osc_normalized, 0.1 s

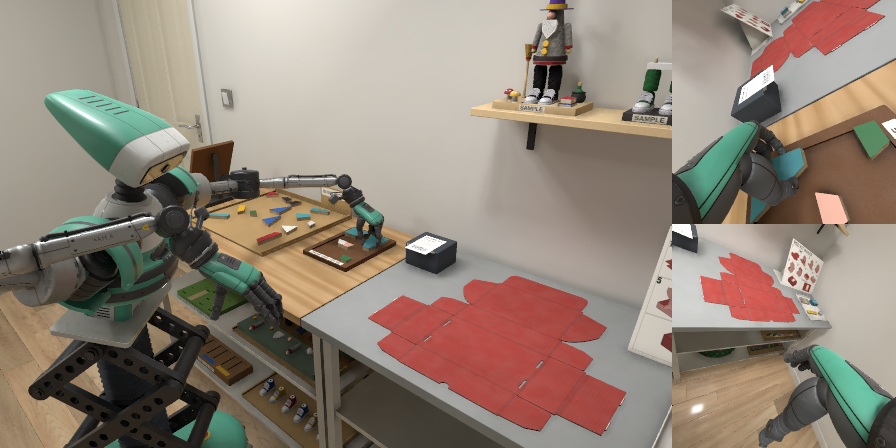R 404 -290 226, 0 0 -100, 100 0 0, 96, tips 15 -12 123, 21 106 124, 4 106 125, -13 107 122, -28 104 102. L 645 424 31, -1 0 -100, -87 49 1, 22, tips 15 -22 124, 15 -72 125, 6 -45 62, -10 -42 56, -22 -41 51. Base. Camera 624 -1036 725, -6 92 -39, 100 5 -3

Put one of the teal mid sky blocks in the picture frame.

[0.000, 0.000, 0.000, 0.000, 0.000, 0.000, -1.00, 0.000, 0.000, 0.000, 0.000, 0.000, 0.000, 0.000, 0.000, 0.000, 0.000, 0.000, 0.000, 0.000, 0.000, 0.000, 0.000, 0.000, 0.000, 0.000, 0.000, 0.000, 0.49, 0.000, 0.007, 0.001, 0.000, -0.006, 0.001, 0.000, 0.000, 0.000, 0.000, 0.000, 0.000, 0.000, 0.000, 0.000, 0.000, 0.000, 0.000]
